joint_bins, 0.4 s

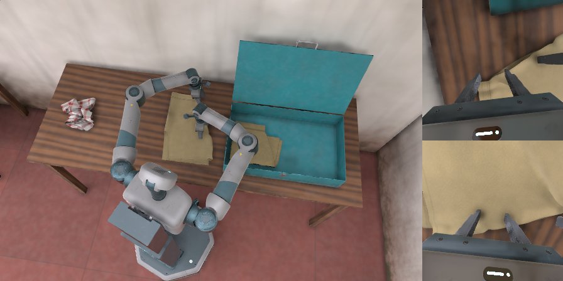R joints 96 4 -99 88 96 -82 -29, 577 93 817, 0 0 -100, 93 37 0, 70. L joints 95 31 -96 72 101 -78 -28, 754 189 855, 8 -19 -98, -93 -37 0, 70. Torso joints 569. Base. Camera -178 -395 2601, 37 21 -91, 50 -87 1

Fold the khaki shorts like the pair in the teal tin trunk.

128 128 128 128 128 128 128 139 129 129 130 129 128 125 129 140 128 128 128 128
